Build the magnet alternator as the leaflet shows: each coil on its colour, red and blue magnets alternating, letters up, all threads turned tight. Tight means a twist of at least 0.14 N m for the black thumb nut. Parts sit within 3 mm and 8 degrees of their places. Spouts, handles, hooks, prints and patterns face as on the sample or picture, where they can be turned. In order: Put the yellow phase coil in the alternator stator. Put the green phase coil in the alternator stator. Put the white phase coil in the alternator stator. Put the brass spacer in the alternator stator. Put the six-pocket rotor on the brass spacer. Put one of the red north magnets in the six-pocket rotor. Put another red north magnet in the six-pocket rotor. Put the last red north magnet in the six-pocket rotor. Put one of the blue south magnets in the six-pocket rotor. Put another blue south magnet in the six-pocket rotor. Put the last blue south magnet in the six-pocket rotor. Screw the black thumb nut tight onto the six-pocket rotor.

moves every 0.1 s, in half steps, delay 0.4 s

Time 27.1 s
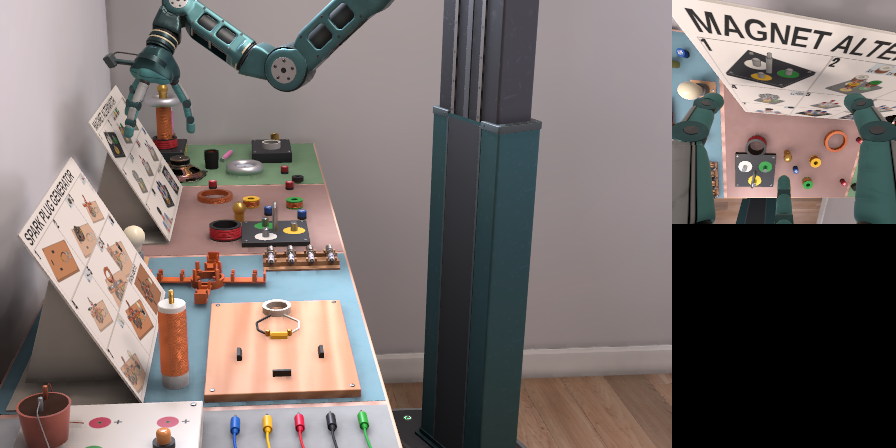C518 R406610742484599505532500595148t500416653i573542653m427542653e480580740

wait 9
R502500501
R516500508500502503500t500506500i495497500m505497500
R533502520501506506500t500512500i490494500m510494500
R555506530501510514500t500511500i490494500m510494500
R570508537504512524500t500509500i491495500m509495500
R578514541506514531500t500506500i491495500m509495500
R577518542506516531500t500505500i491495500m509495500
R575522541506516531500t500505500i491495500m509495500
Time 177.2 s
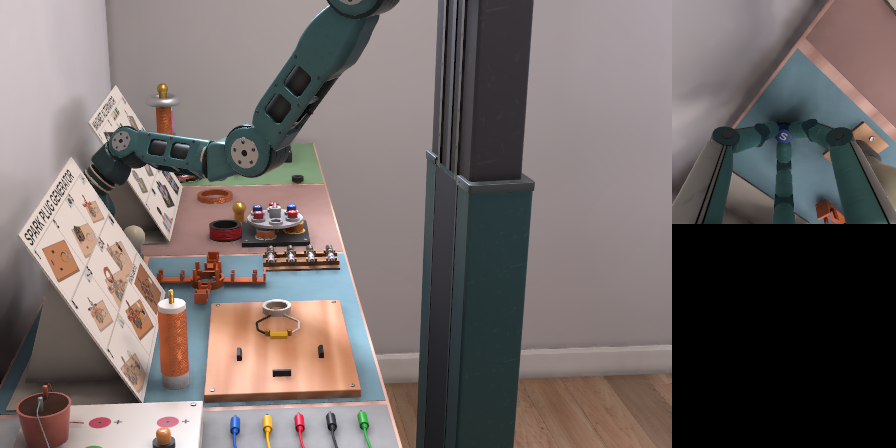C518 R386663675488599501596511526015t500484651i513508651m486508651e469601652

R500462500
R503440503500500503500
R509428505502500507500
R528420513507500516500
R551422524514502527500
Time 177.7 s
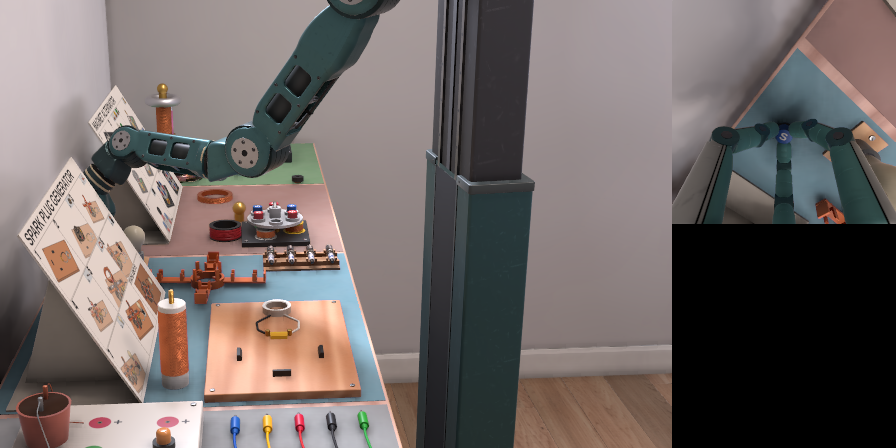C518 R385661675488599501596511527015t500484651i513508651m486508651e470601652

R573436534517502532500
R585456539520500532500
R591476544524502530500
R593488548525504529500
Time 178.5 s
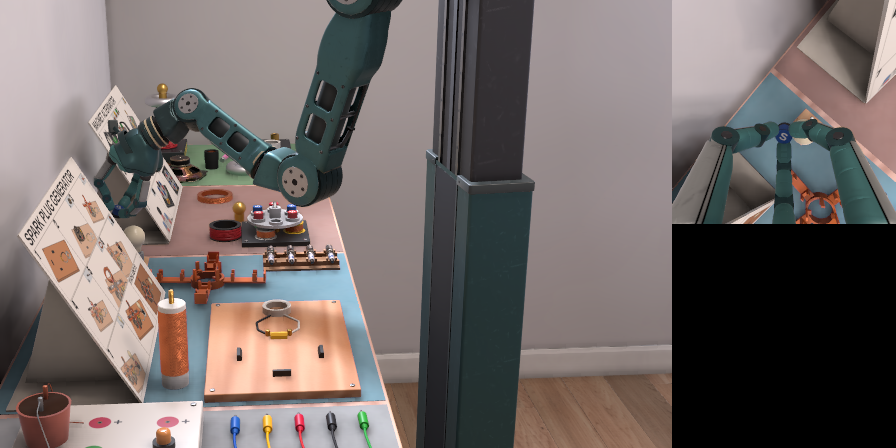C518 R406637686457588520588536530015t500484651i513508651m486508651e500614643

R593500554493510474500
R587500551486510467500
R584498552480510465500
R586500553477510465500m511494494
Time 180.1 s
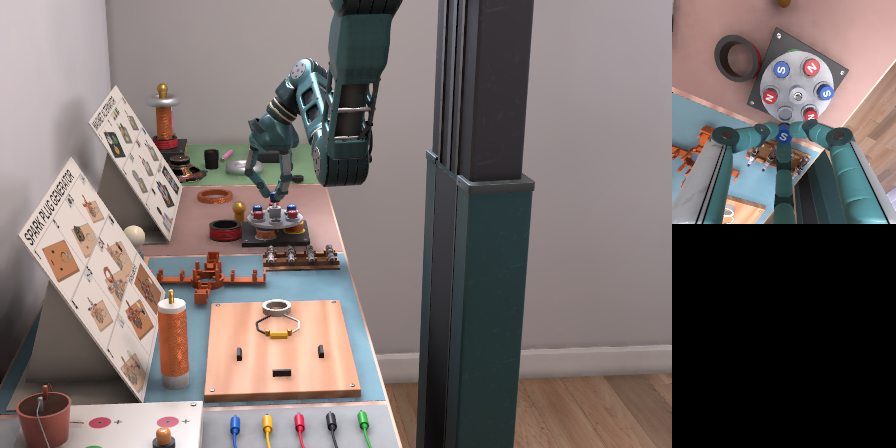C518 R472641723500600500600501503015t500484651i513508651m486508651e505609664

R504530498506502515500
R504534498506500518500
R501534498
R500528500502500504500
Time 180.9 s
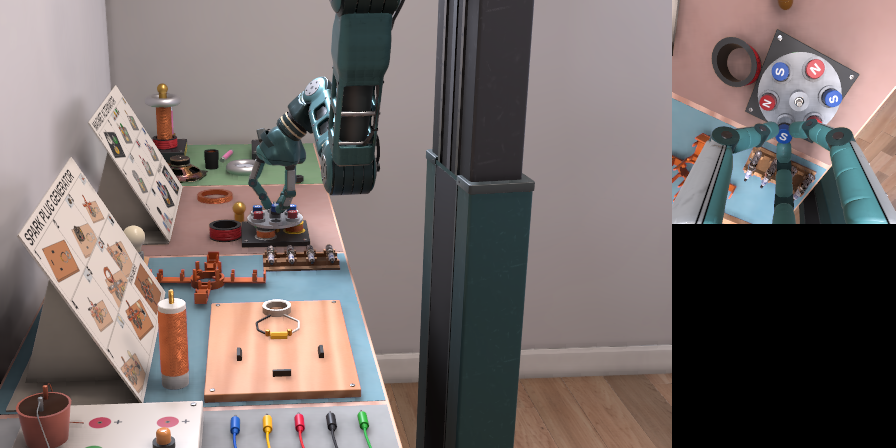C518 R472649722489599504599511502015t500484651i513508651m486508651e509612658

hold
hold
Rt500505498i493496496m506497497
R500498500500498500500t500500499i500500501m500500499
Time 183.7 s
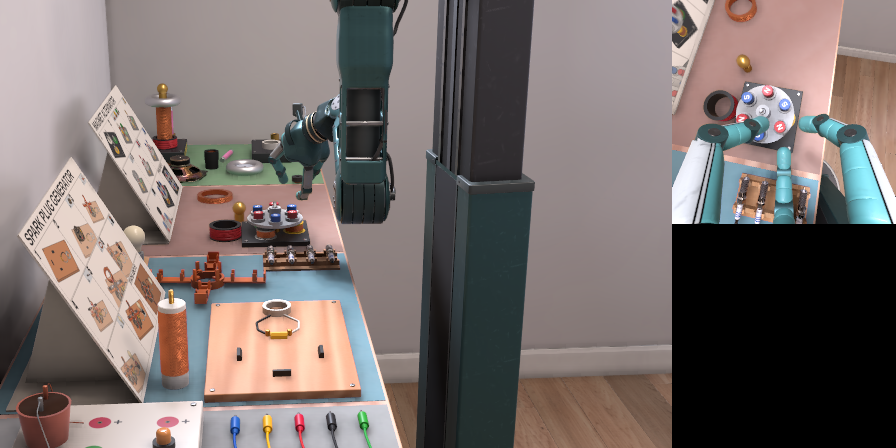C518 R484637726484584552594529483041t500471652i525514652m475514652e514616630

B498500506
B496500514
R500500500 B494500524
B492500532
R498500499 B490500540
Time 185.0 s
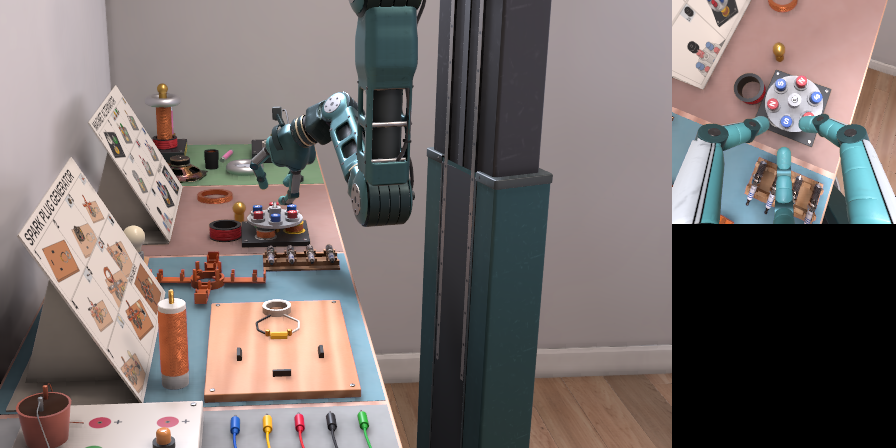C518 R472637714472584547596529506041t500471652i525514652m475514652e525616629

R498500499 B478498584
B478498584
B478498585
B478498584
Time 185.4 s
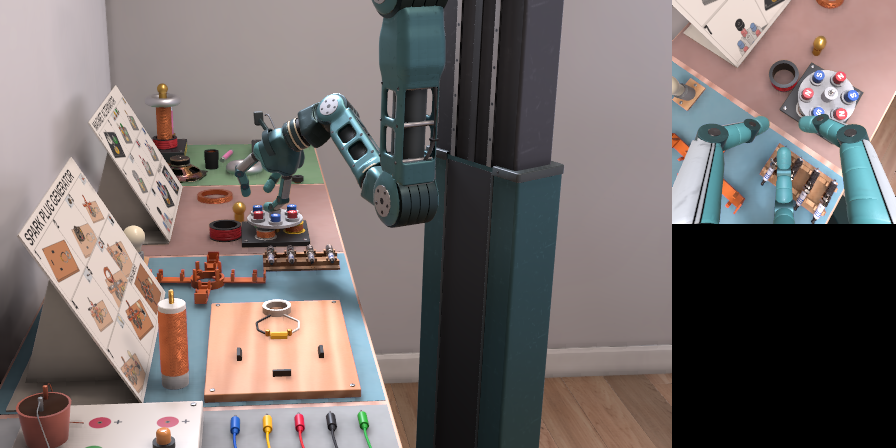C518 R465637701462584539592529527041t500471652i525514652m475514652e535616630

B478498582
B479498579
B480498576
B481498572
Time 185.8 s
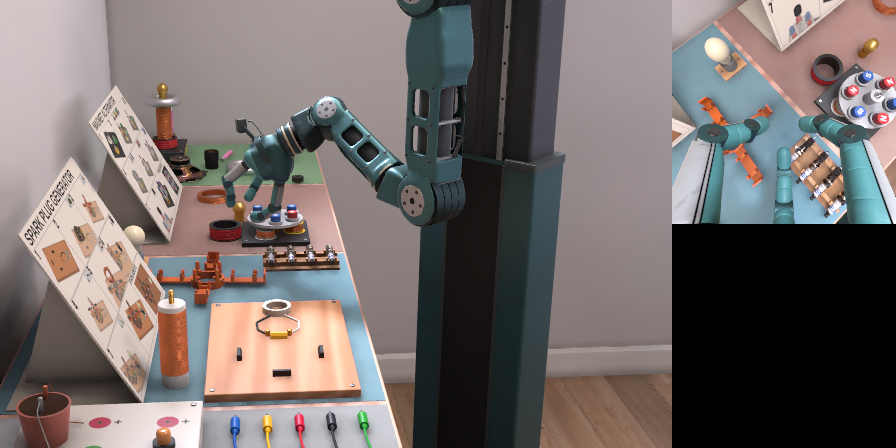C518 R460637685454584529582529549041t500471652i525514652m475514652e546616634

R500500500 B483498567
B484499561
B486499555
R499500502 B487499549
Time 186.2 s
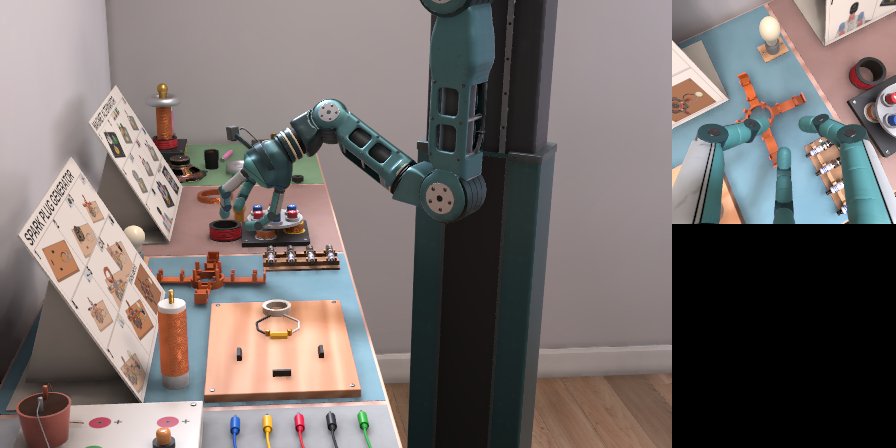C518 R459637670448584517569529567041t500471652i525514652m475514652e555616640

B489499542
B491499534
R500500500 B494499525
B496499517
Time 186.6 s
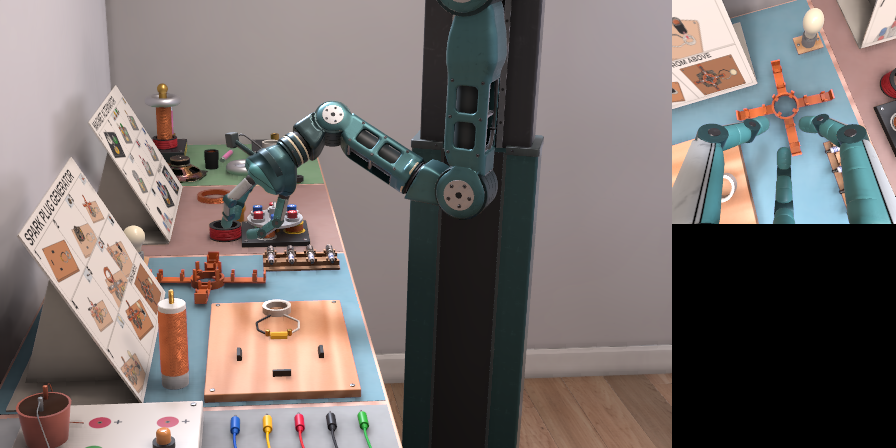C518 R460637658446584508556529578041t500471652i525514652m475514652e560616645

R500500500 B498499509
B497499503
B492499499
B484499497
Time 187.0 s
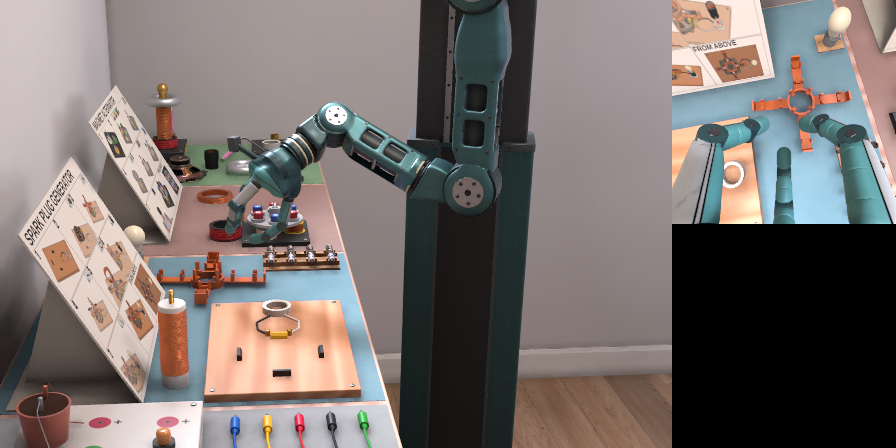C518 R462637653446584503549529582041t500471652i525514652m475514652e562616648

B475499494
B467500491
B460500487
B454500487
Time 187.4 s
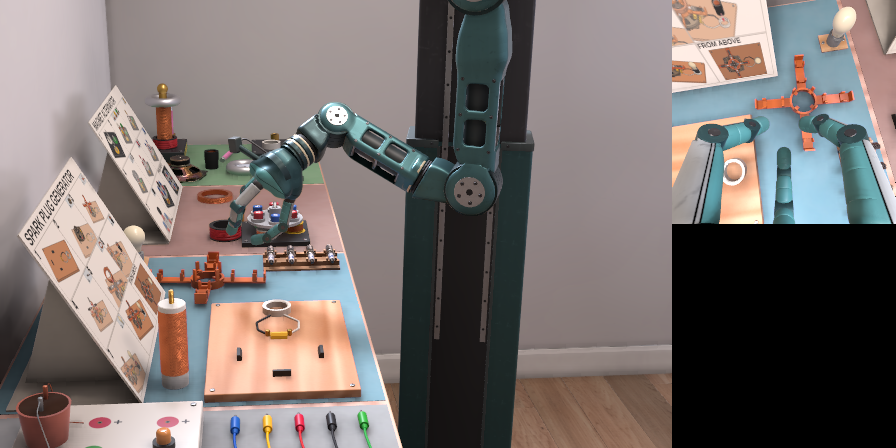C518 R462637653446584502548528583041t500471652i525514652m475514652e562616651

B448501486
B442501485
B437501485
B433502486
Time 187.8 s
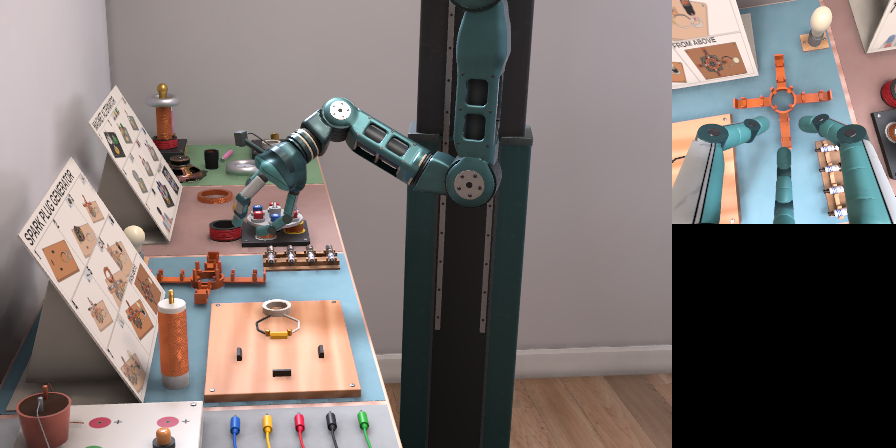C518 R464637669446584503548529583041t500471652i525514652m475514652e564616667

B431502485
B428502487
B426502488
B426502487
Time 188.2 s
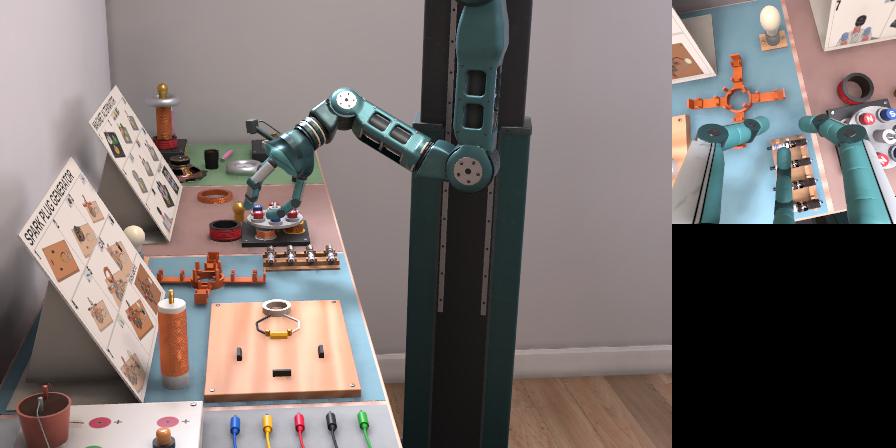C518 R468637697446584504551529581041t500471652i525514652m475514652e568616693

B427502489
B428502490
B430502491
B433501492
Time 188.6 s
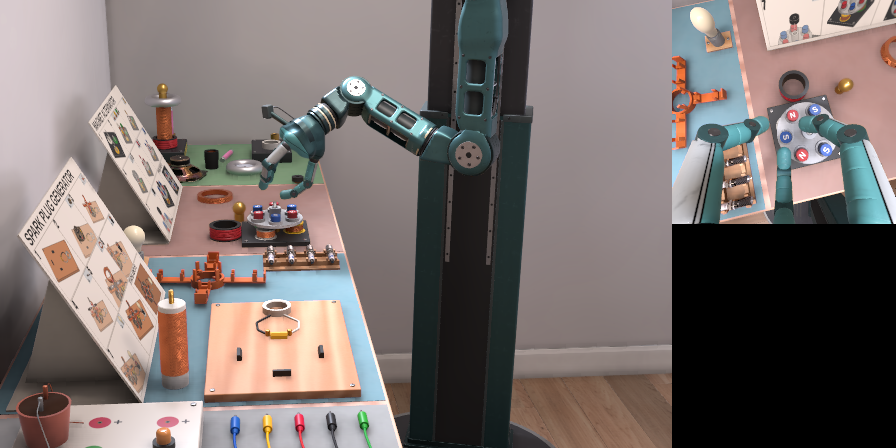C518 R473637731446584507554529579041t500471652i525514652m475514652e573616723

B437501493
B442501493
B447501493
B453501494
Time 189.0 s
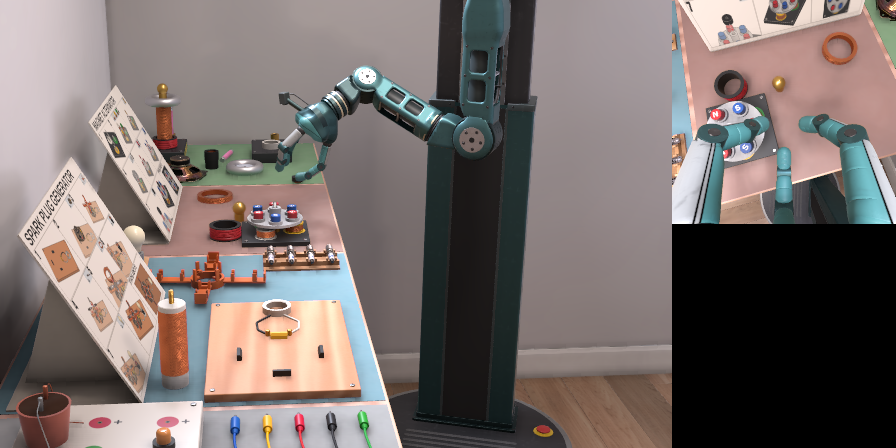C518 R479637764446584508557529577041t500471652i525514652m475514652e579616752

B460501495
B468501496
B475501498
B483501499
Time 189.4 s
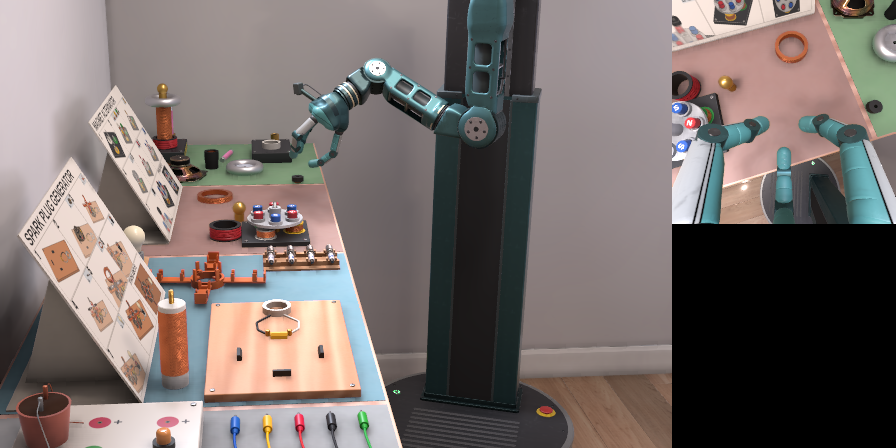C518 R485637790446584509559529576041t500471652i525514652m475514652e584616774

B491501500
hold
hold
hold
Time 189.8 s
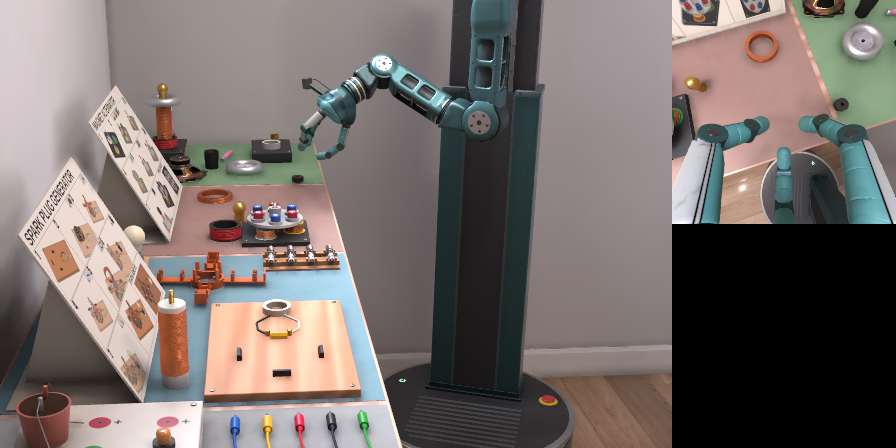C518 R489637804446584510560529575041t500471652i525514652m475514652e587616785

hold
hold
hold
hold
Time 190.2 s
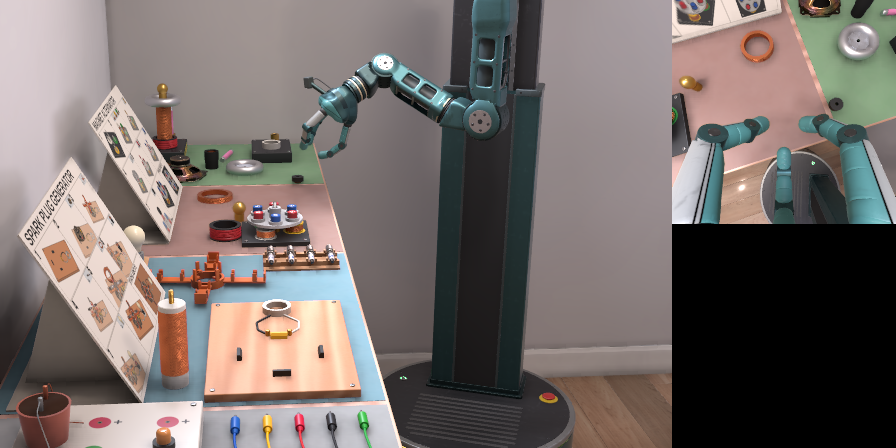C518 R489637804446584510559529575041t500471652i525514652m475514652e587616786

hold
R503500515500504500500 B500500500
R505502535500510500500
R508506559500518500500
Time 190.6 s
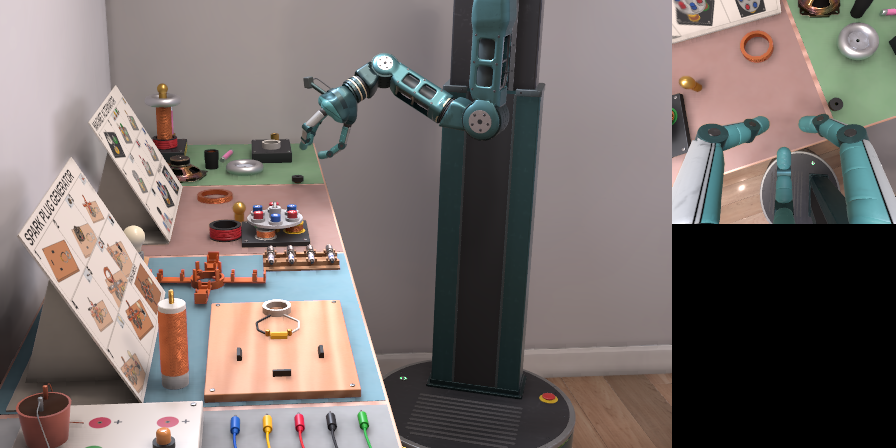C518 R489637805446584510560529575041t500471652i525514652m475514652e587616786

R512514577500524500500
R512528583500524497500
R512536577500522497500
R508534559499518494500
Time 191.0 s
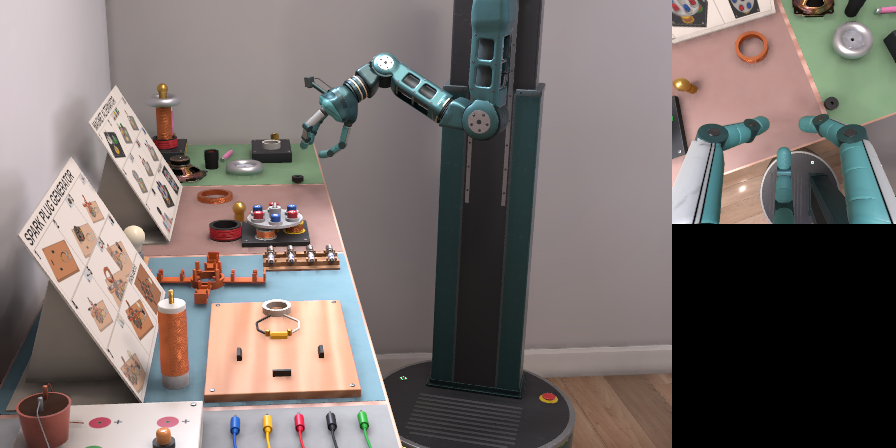C518 R490637809447584513563529572041t500471652i525514652m475514652e587616786

R505528538498512493500
R503514518498506493500
R501504506500502497500
hold
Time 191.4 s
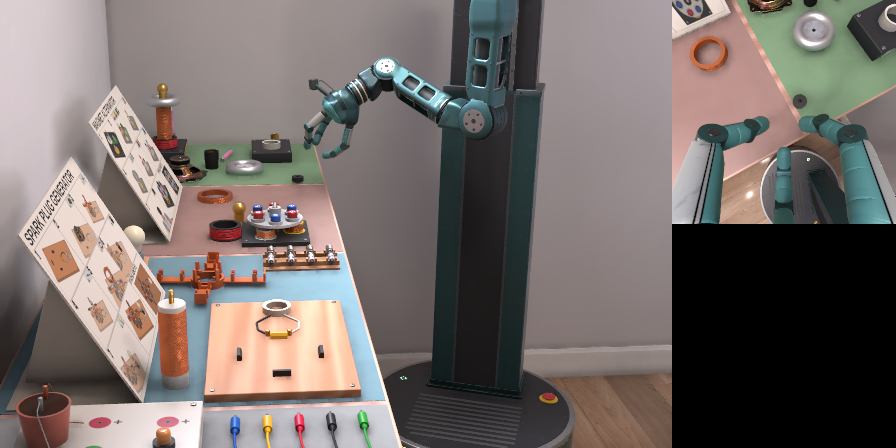C518 R492644826451585520574529560041t500471652i525514652m475514652e585616787

hold
R492504504497500495500
R481506510495500488500
R470508514491500480500
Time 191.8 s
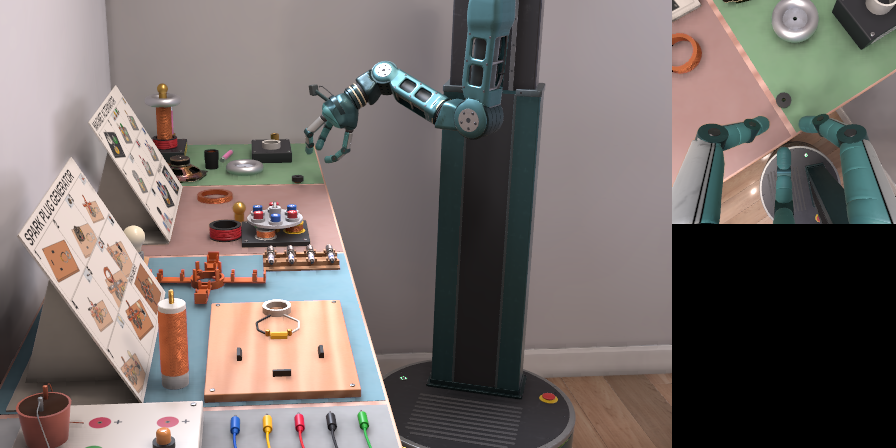C518 R493646830455587521578527557041t500471652i525514652m475514652e583616788

R466510516486500473500
R462514518484500469500
R462516518484500466500
R465520518484500466500
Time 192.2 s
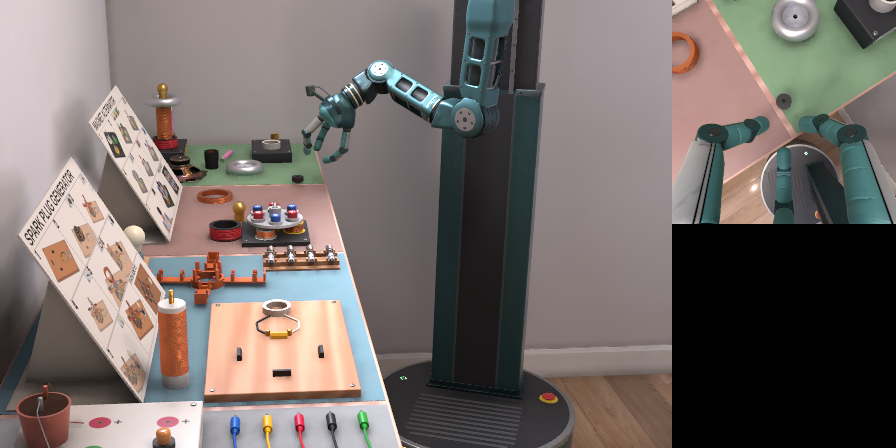C518 R490647831460590519579523557041t500471652i525514652m475514652e577615793

R466524516484500466500
R475540511486500473500
R486554507491500482500
R496556502496500492500
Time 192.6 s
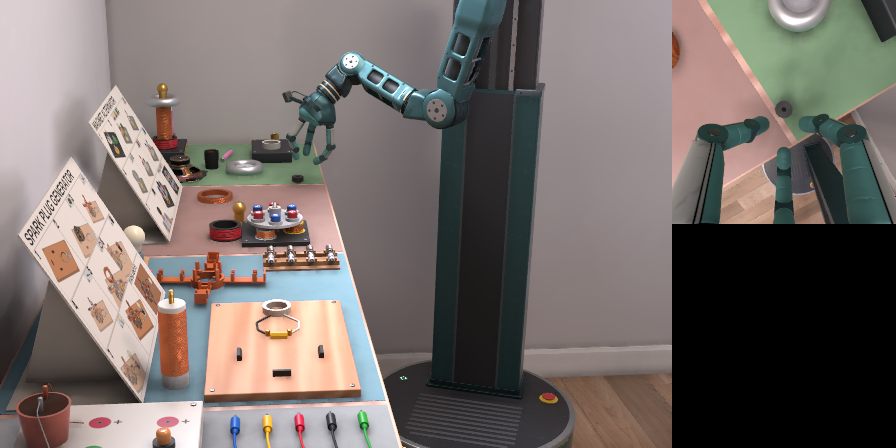C518 R483651834482598509583511555041t500471652i525514652m475514652e559610804

R499542502500500497500
R501524498
R500508500
hold
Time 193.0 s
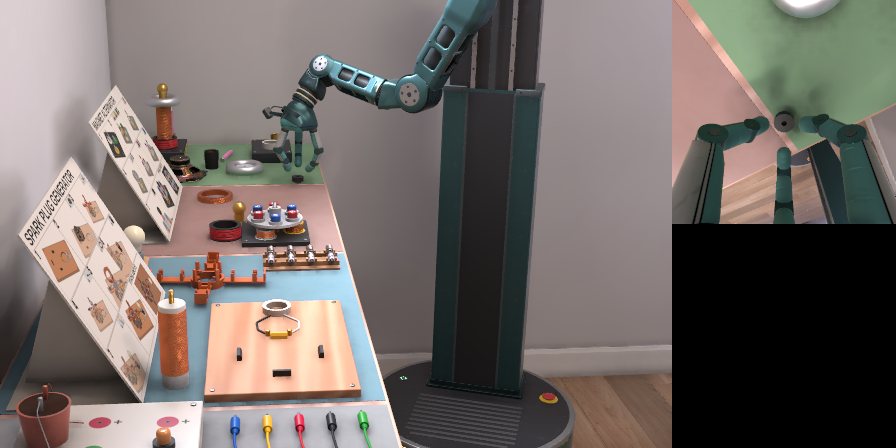C518 R479660836500600500584500554041t500471652i525514652m475514652e550605810

hold
Rt500502500i498499500m502499500
Rt500507500i493496500m507496500
Rt500501500i499499500m502499500
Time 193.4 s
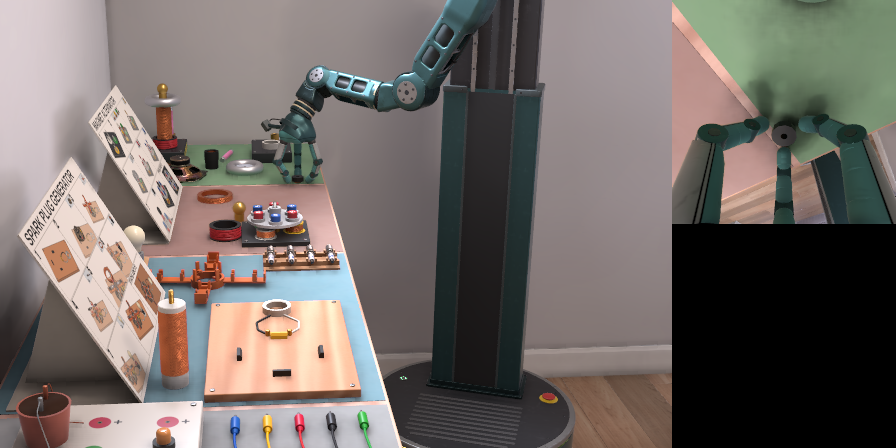C518 R479665836500600500584500554041t500471652i525514652m475514652e549604810

Rt500505498i492496497m508495497
R500502500t500503500i497499500m503498500
Rm503498501
Rt500498501i501501501m499501501
Rt500503498i493496496m507496496
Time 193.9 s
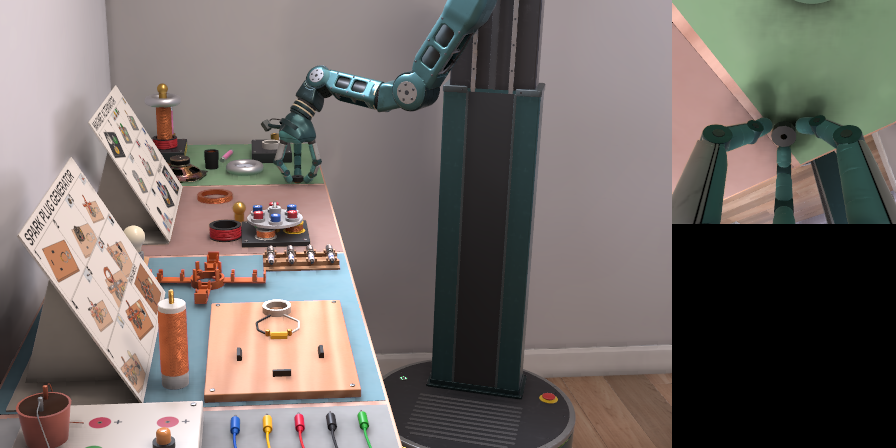C518 R479664836500600500584500554033t500475652i521512652m479512652e549604810

Rt500509496i486492493m514492492
Rt500513494i483490491m517490490
Ri485491492m515491492
hold
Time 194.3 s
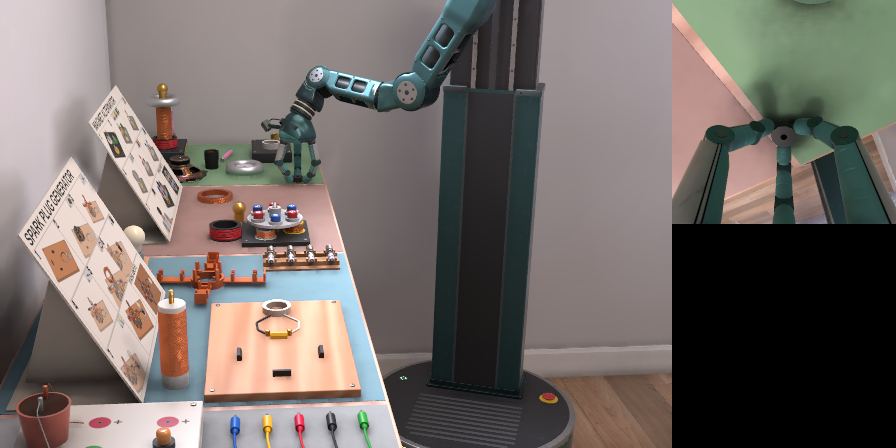C518 R479665836500600500584500554028t500477652i519511652m481511653e549604810

hold
R500482500
R500462500
R500444497502500501500
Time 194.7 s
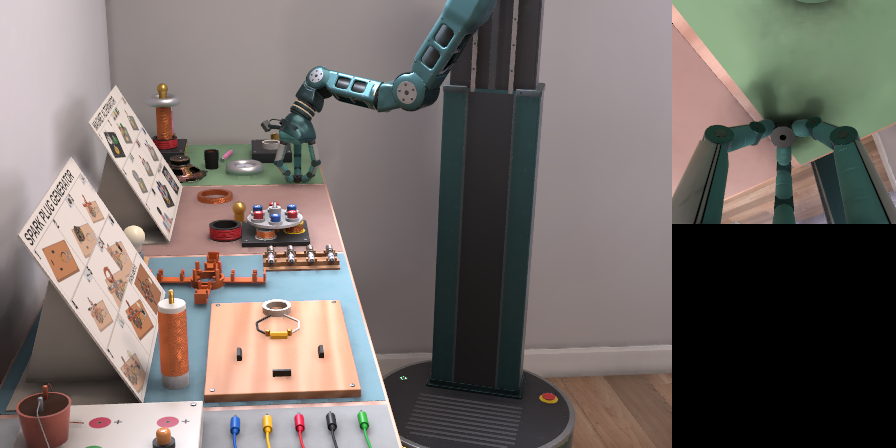C518 R479665836500600500584500554023t500479651i517510651m483510651e549604810

R499434492502498504500
R495426478505490512500
R491428461509482520500
R489442447511476525500
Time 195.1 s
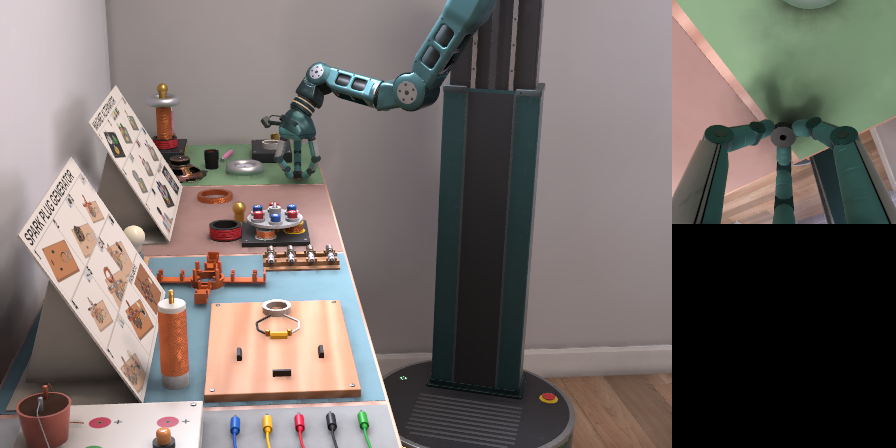C518 R479660836500600500584500554023t500479651i517510651m483510651e550605809

R487460443511474525500
R486474439511472522500
R486482442511472522500
R487488440511472522500
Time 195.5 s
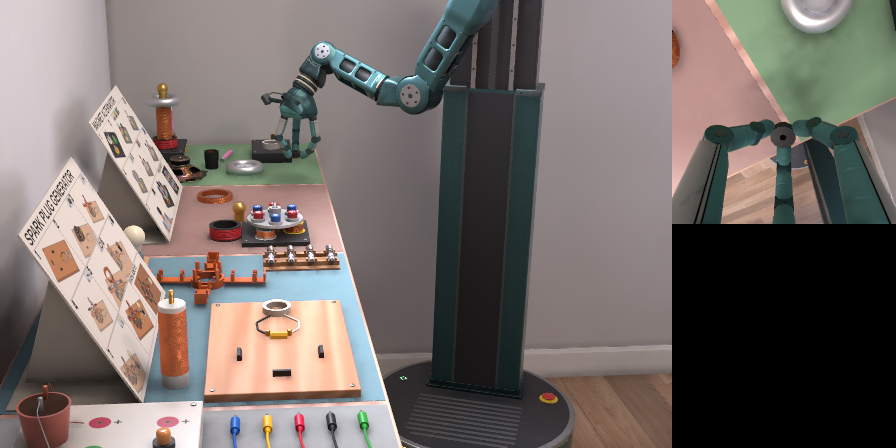C518 R477645830489599505579506561023t500479651i517510651m483510651e553607805

R488492439511472522500
R490496437509470523500
R491500438509470523500
R491500438509472523500
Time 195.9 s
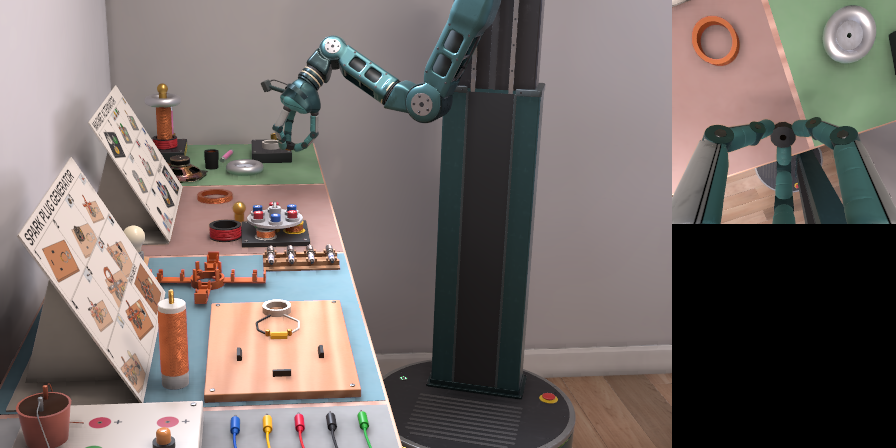C518 R474639818471595509563512577023t500479651i517510651m483510651e558611799

R491500436511472522500
R492500428509468518500
R493502424510466510500
R494502422510464500500
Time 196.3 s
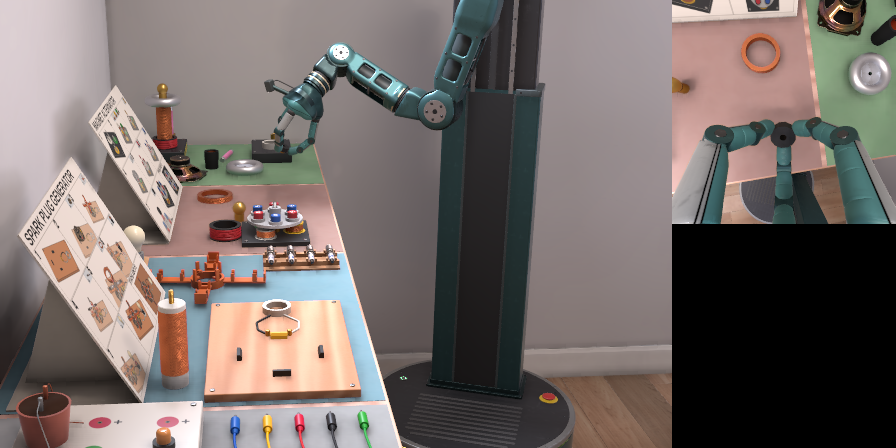C518 R472638805454588508543515589023t500479651i517510651m483510651e565613794

R491500423509466492500
R492498428508468484500
R492498434508470478500
R495498437508470475500
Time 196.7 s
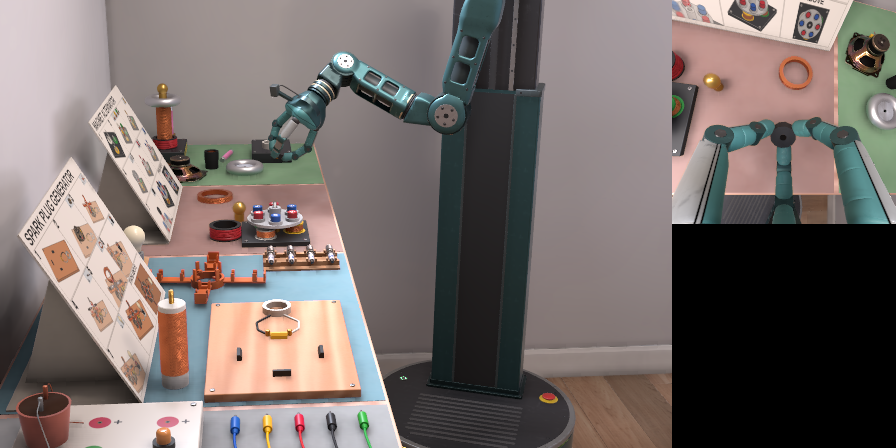C518 R470638789444583502520511597023t500479651i517510651m483510651e566614791

R498498436508472475500
R498498436508472475500
R498498436509472476500
R500498438509470476500
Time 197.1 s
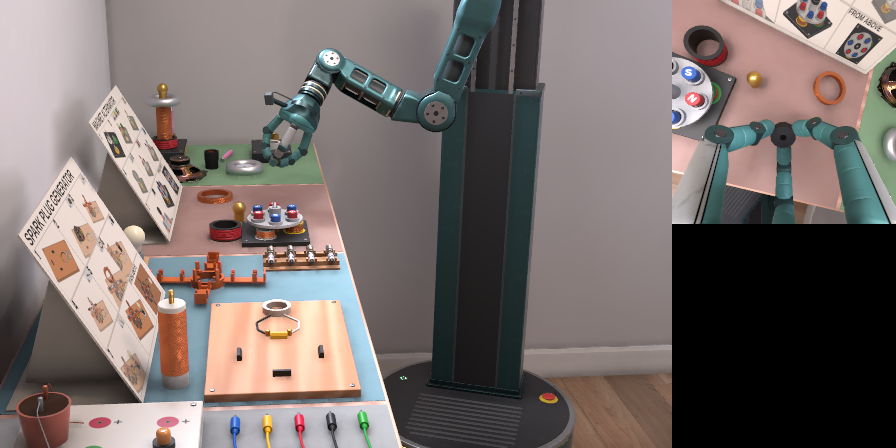C518 R469638774454589496498504600023t500479651i517510651m483510651e555610789

R501500436509470476500
R501498433508472475500
R503498430508474475500
R504498426509474476500
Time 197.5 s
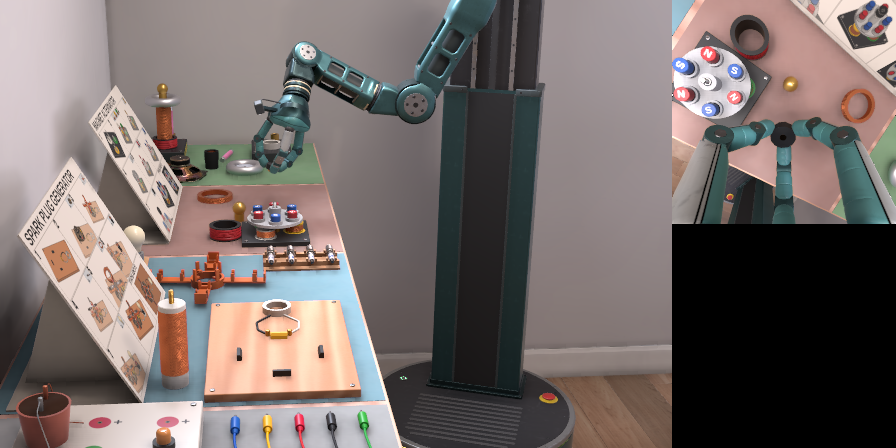C518 R469638761472596494477499597023t500479651i517510651m483510651e542604784

R506500424508474478500
R508500434506480484500
R508500450504488493500
R504498473501494498500
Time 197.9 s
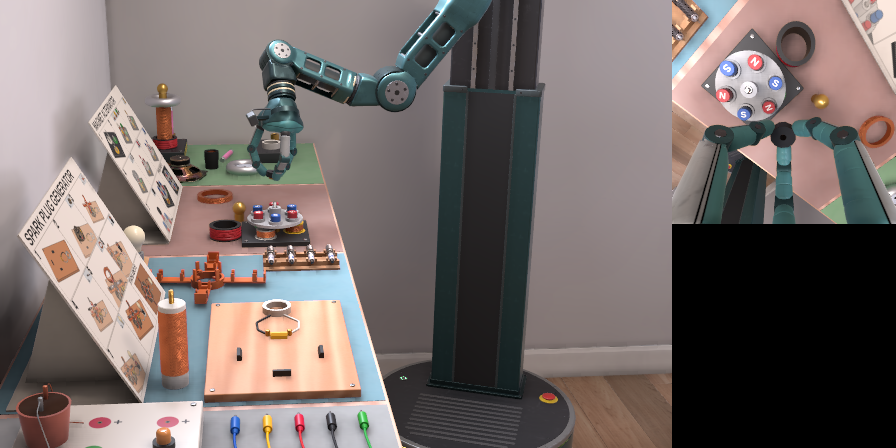C518 R470638746490599497458499591023t500479651i517510651m483510651e530594775

hold
hold
hold
R497518500497498500500
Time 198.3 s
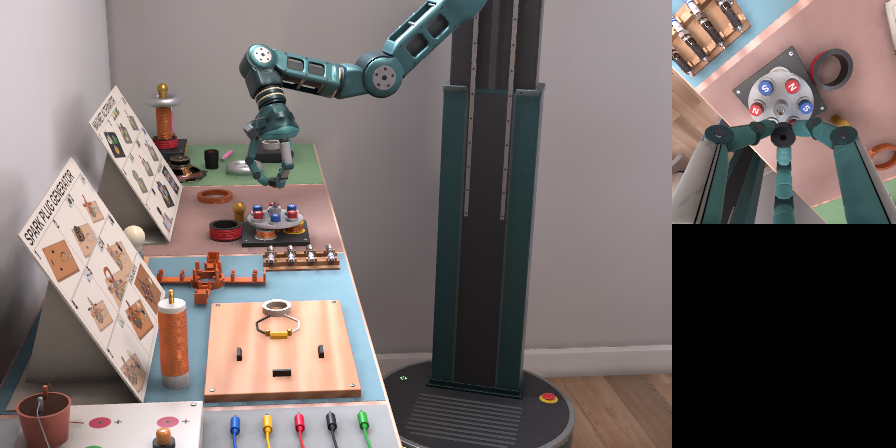C518 R472638734500600501446499584023t500479651i517510651m483510651e525588768

R496532499
R497536500500498500500
R499530502
R500526500
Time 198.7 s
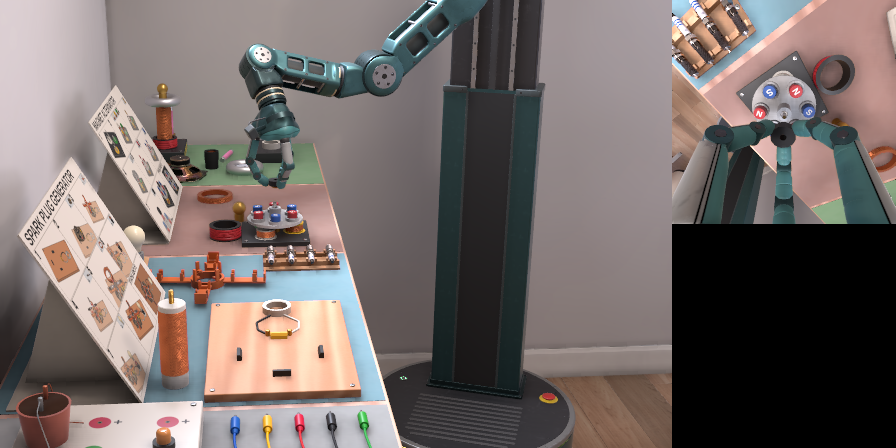C518 R472638734500600500446500584023t500479651i517510651m483510651e525588768

R500520500
hold
R500510500
hold
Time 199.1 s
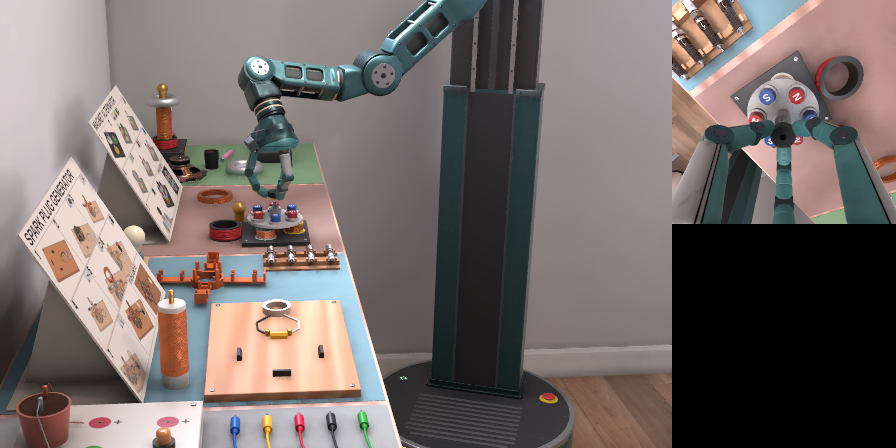C518 R471646734500600500445500583023t500479651i517510651m483510651e524587768

hold
R500496500
R500484500
R500474500
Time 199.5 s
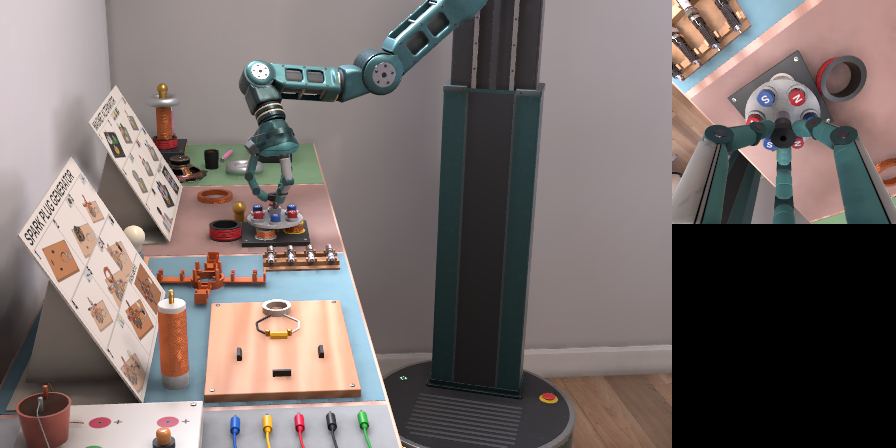C518 R471647734500600500445500583023t500479650i517510650m483510651e524587768

R500472500
R502480501
hold
hold
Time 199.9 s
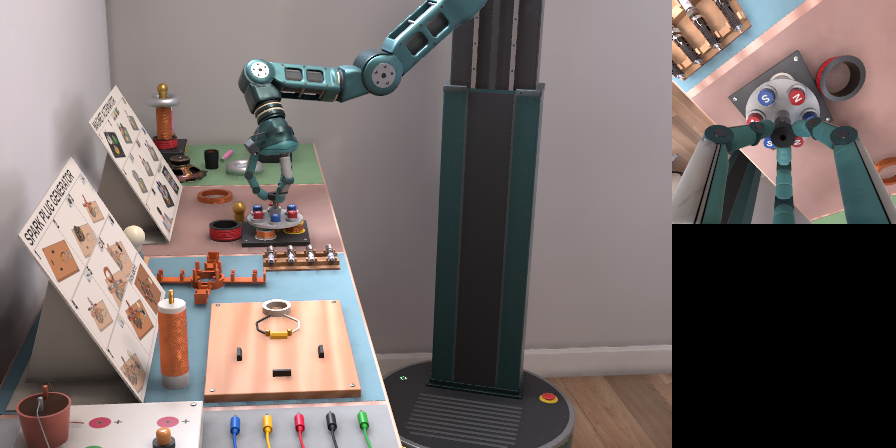C518 R471645734500600500445500583023t500479651i517510650m483510651e524588768

hold
R501512498
R501522498500498500500
R503524500
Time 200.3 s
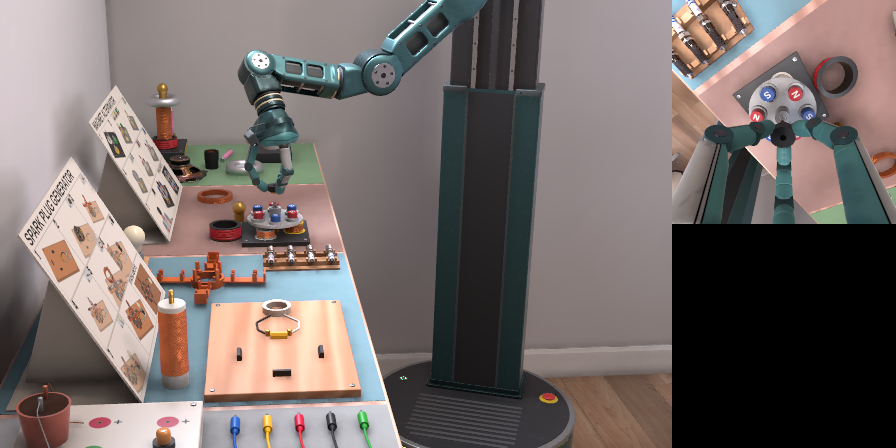C518 R471641734500600500445500583023t500479651i517510650m483510651e524587768

R500520500
R500518500
R498516499
R500512500
